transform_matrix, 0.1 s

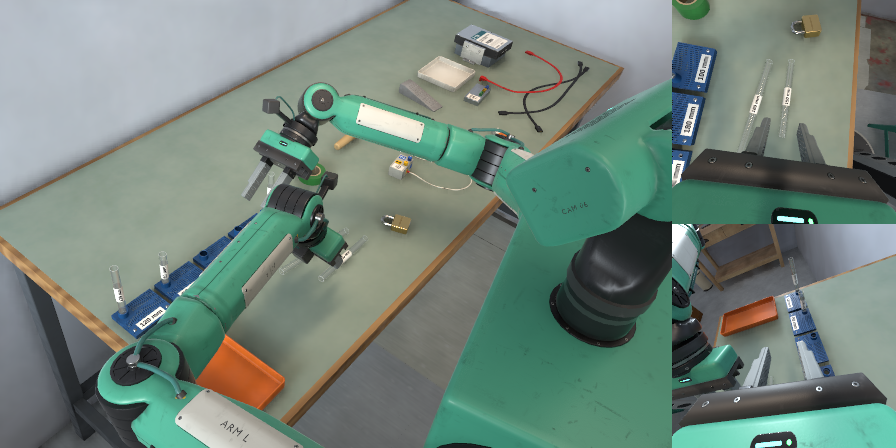R 592 -279 144, 12 80 -58, 96 -24 -14, 40. L 449 -292 61, -11 -49 -87, -98 20 1, 40. Camera 143 459 900, 27 -68 -68, -89 -45 10
right matrix: 0.251 0.961 0.120 0.592 0.542 -0.242 0.805 -0.279 0.802 -0.137 -0.581 0.144; gripper: 0.040
left matrix: -0.173 -0.979 -0.108 0.449 -0.850 0.204 -0.486 -0.292 0.498 0.008 -0.867 0.061; gripper: 0.040

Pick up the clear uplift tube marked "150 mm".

right matrix: 0.256 0.959 0.118 0.587 0.519 -0.239 0.821 -0.290 0.816 -0.149 -0.559 0.144
left matrix: -0.174 -0.979 -0.106 0.450 -0.848 0.204 -0.489 -0.292 0.500 0.004 -0.866 0.057
